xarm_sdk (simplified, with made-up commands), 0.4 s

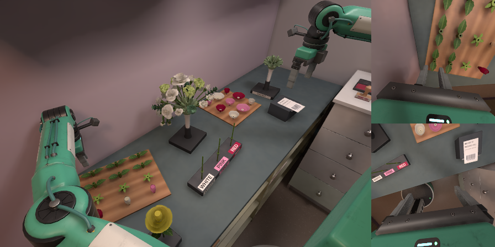R 450 -363 335, 0 0 -100, 0 -100 0, 110. L 794 394 108, 0 -1 -100, -99 13 0, 28. Base. Camera 177 345 687, 62 -43 -65, -59 -80 -3
right.set_servo_cartesian([449.9, -362.6, 335.4, -179.9, 0.1, 0.0])
right.set_gripper_position(850)
left.set_servo_cartesian([793.8, 394.0, 108.1, 179.9, -0.8, -97.6])
left.set_gripper_position(213)
base.move(0.0, 0.0, 0.0)

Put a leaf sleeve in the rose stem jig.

right.set_servo_cartesian([449.8, -362.7, 335.6, -180.0, 0.1, 0.0])
left.set_servo_cartesian([796.0, 398.9, 87.9, 180.2, -0.4, -98.5])
base.move(0.1, -0.1, 0.0)
